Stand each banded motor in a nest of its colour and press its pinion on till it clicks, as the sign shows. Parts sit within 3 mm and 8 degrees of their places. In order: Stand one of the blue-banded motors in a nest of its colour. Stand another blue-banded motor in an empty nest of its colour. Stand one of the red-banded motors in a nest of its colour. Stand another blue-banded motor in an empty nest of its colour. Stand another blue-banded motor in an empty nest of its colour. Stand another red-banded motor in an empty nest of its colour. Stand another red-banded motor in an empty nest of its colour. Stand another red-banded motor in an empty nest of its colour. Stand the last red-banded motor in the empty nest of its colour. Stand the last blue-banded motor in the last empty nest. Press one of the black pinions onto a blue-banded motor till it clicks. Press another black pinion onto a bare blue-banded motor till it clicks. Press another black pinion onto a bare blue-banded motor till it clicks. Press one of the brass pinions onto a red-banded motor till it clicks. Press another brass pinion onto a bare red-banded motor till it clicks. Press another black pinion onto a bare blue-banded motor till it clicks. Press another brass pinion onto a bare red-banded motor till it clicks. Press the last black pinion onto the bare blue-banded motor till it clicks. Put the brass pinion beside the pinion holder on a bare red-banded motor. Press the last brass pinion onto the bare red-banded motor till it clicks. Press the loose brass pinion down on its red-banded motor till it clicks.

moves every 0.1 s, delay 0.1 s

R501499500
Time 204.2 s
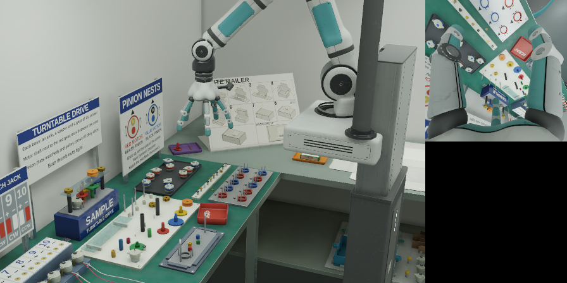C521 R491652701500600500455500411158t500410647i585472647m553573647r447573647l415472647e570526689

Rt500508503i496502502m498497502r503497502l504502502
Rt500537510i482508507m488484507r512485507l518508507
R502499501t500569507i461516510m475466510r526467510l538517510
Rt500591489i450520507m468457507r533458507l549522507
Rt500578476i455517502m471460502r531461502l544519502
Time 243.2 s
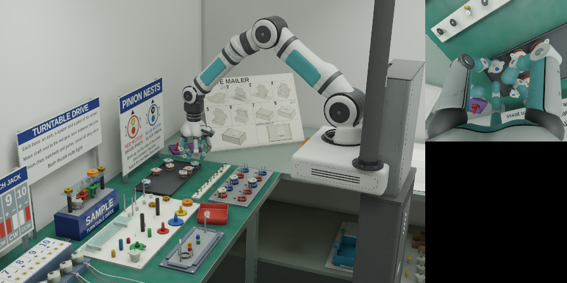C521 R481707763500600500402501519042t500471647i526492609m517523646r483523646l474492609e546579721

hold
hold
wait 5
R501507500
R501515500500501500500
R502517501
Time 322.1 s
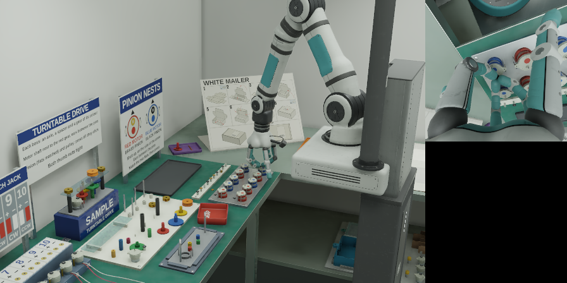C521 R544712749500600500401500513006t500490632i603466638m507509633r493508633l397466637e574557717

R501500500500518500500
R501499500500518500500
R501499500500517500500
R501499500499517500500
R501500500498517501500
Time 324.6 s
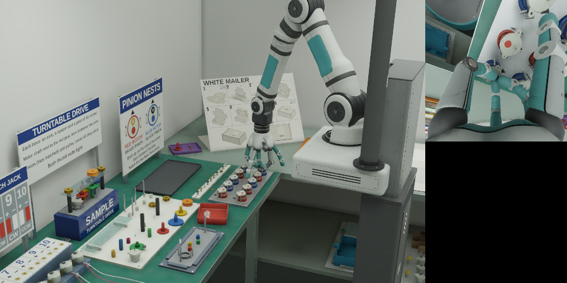C521 R544713749500600500434500575006t500490631i600468640m507509632r493508632l406469643e573558718

R501499500
R501498499t500499500m501501500r499501500
R501497499t500498500m501501500r499501500
R501496500t500497500i502499498m502503500r498503500l497499498
R501492500t500497501i506498495m501503501l491497493
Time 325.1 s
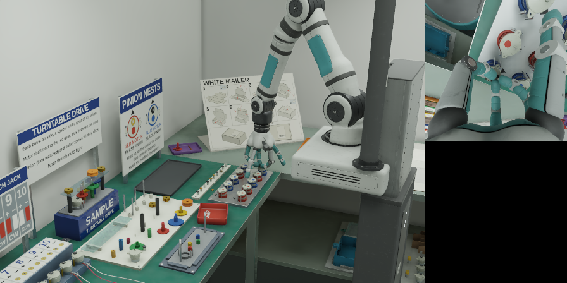C521 R544712749500600500434500575010t500487631i603467638m508510632r492510632l403469642e574557717

R499488501500498500500t500497501i508497493l490497493
R488487504500492500500i507498494l489497491
R476489508500486500500i505498495r500501501l491497493
R463494512500482500500i503499497l493498494
R455498516500481500500
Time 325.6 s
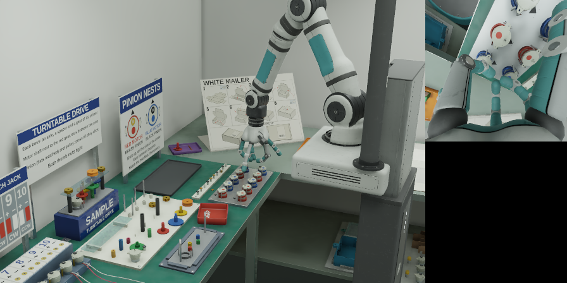C521 R535707752500600500421500562015t500484632i611464630m509512632r491512633l388464630e572557715

R451499517500481500500
R452500516500481501500l498499498
R458504514500481501500
R467509511500482501500
R480516506500488500500i501500500l499500499
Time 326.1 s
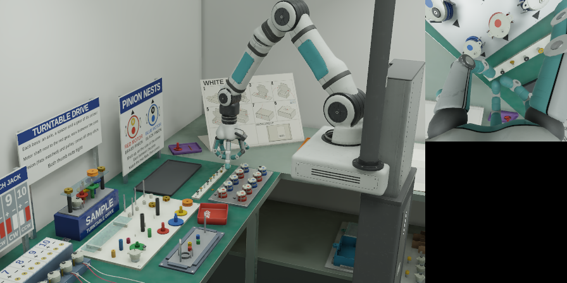C521 R511709760500600500405500531015t500484632i612464629m509512632r491512633l387463629e560566720

R493521503500494501500
R500518501
R501511500
R501504500501500500500
R501501500
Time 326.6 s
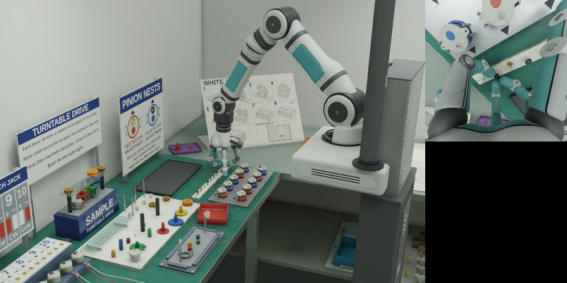C521 R509717760500600500403500526015t500484632i613463629m509512632r491513633l387464629e556571723

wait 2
Rt500501500m499499500r501498499
Rt500505500m497496500r503496499
Rr503496500
Rt500505500m497496500r503496500
Rt500505500m497496500r503496500
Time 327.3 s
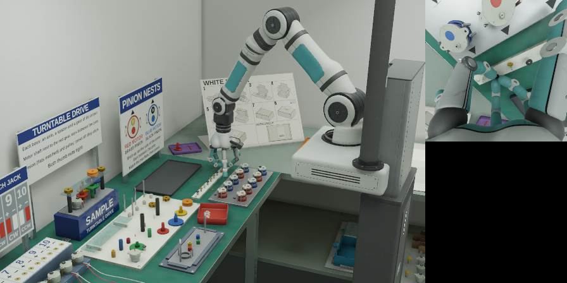C521 R509717760500600500403500526006t500489632i613463629m507509633r493509633l387464629e556572723

Rt500505500m496496500r504496500
Rt500501499m499499499r501499499
Rt500502497i498501502m498498497r502498497l503501503
Ri496501503l505501505
Ri495501504
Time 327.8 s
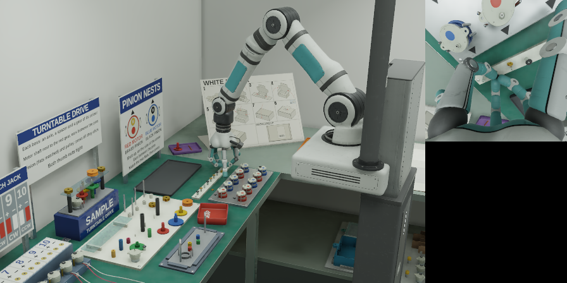C521 R509717760500600500403500526005t500490633i611464631m507508633r493508633l389464631e556572723

Ri495501504r502499498
Ri494502505l502501502
Ri494502505l502501502
R501500500
hold
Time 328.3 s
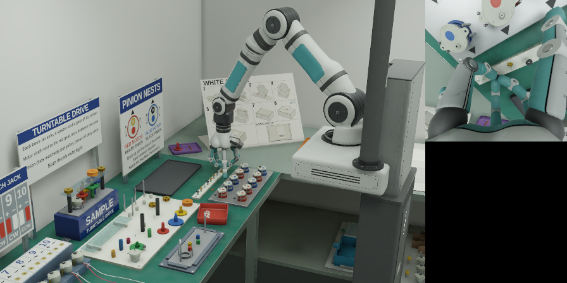C521 R509717760500600500403500526005t500490633i603466637m507508633r493508633l393465635e556572723

hold
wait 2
R501494500
R502487499
R505478499500498500500
R511474498500496500500
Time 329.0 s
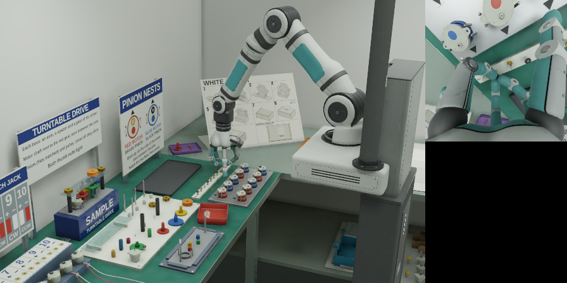C521 R509713760500600500403500525005t500490633i602467638m507508633r493508633l394465635e558568721

R525480494500494500500r502499500
R537490491500492500500
R539498490500491500500
R533504492500491500500r502498498
R520510495500493500500
